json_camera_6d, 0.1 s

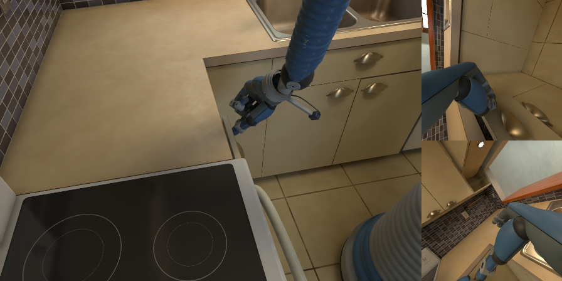R 323 -505 1018, -72 69 -9, -65 -61 45, 154, tips 26 -17 196, 37 167 199, 7 168 200, -22 168 194. L 84 -41 1037, -61 65 45, -10 50 -86, 0, tips 28 -64 195, 31 -88 201, 11 -72 102, -19 -68 91. Camera 1535, -5 -70 -71
{"right": {"position": [0.323, -0.505, 1.018], "rotation": [-0.253, -0.380, -0.890, -0.651, -0.613, 0.447], "gripper": 0.154, "thumb": [0.026, -0.017, 0.196], "index": [0.037, 0.167, 0.199], "middle": [0.007, 0.168, 0.200], "ring": [-0.022, 0.168, 0.194]}, "left": {"position": [0.084, -0.041, 1.037], "rotation": [0.789, 0.569, 0.234, -0.103, 0.498, -0.861], "gripper": 0.000, "thumb": [0.028, -0.064, 0.195], "index": [0.031, -0.088, 0.201], "middle": [0.011, -0.072, 0.102], "ring": [-0.019, -0.068, 0.091]}}

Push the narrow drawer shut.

{"right": {"position": [0.323, -0.505, 1.017], "rotation": [-0.252, -0.381, -0.890, -0.652, -0.612, 0.447], "gripper": 0.154, "thumb": [0.026, -0.017, 0.196], "index": [0.037, 0.167, 0.199], "middle": [0.007, 0.168, 0.200], "ring": [-0.022, 0.168, 0.194]}, "left": {"position": [0.055, -0.037, 1.033], "rotation": [0.783, 0.572, 0.243, -0.100, 0.502, -0.859], "gripper": 0.000, "thumb": [0.026, -0.056, 0.197], "index": [0.032, -0.089, 0.201], "middle": [0.011, -0.070, 0.120], "ring": [-0.019, -0.065, 0.106]}}
